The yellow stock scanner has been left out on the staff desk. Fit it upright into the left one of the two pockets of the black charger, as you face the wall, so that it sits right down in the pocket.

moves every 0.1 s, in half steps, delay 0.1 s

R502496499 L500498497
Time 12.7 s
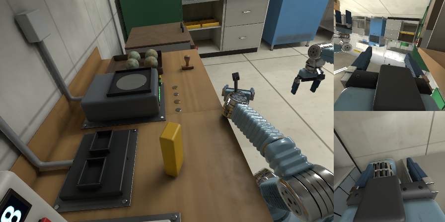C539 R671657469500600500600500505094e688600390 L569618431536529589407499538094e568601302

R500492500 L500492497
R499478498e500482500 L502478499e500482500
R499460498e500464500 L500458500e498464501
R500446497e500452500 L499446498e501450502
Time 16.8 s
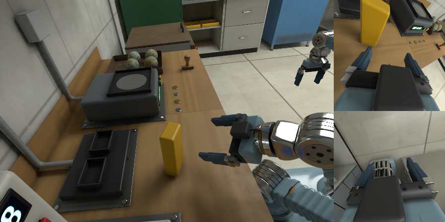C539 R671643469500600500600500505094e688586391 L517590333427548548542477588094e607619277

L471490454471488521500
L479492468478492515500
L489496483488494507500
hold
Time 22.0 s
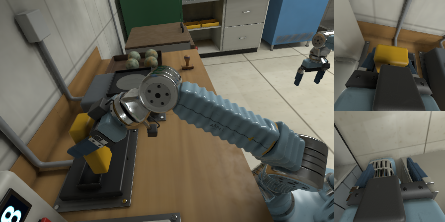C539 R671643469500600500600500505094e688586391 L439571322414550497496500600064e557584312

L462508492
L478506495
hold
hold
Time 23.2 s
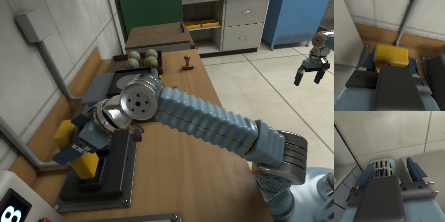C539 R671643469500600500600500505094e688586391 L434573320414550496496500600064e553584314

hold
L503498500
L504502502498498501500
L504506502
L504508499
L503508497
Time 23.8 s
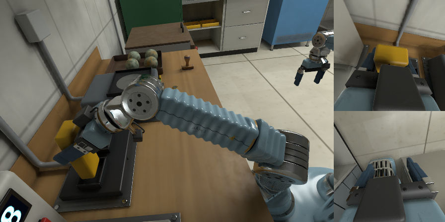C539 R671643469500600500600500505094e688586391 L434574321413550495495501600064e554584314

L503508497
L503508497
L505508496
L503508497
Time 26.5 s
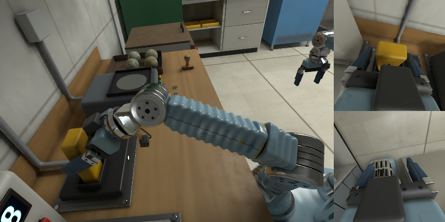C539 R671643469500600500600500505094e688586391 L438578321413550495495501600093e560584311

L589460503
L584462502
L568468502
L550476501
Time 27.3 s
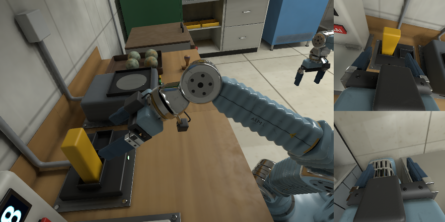C539 R671643469500600500600500505094e688586391 L460569322413550495495501600093e575584307

hold
hold
hold
L500496497
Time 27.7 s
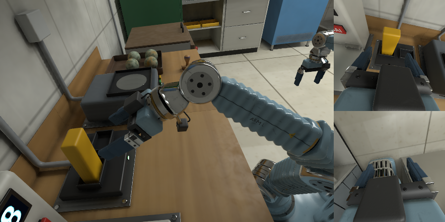C539 R671643469500600500600500505094e688586391 L460569322413550495495501600093e575584307

hold
hold
hold
hold
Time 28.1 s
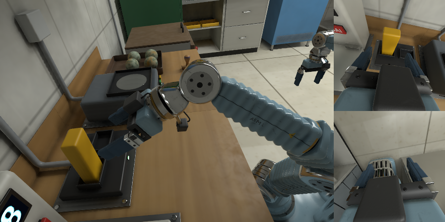C539 R671643469500600500600500505094e688586391 L460569322413550495495501600093e575584307

done
